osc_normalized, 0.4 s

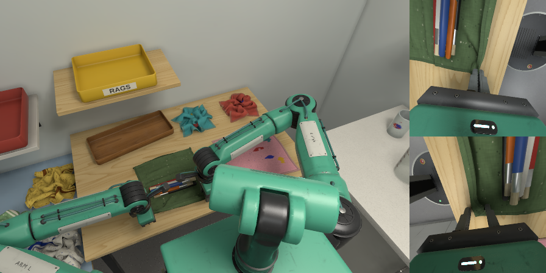R 407 -55 16, 0 0 -100, 100 0 0, 35. L 406 161 24, 17 -14 -98, -99 1 -17, 3. Base. Camera -68 157 921, 61 -27 -74, -39 -92 1

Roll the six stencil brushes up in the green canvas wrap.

[-0.036, 0.001, 0.000, 0.010, -0.003, -0.003, 0.54, 0.000, 0.000, 0.000, 0.000, 0.000, 0.000, 0.94, 0.000, 0.000, 0.000]
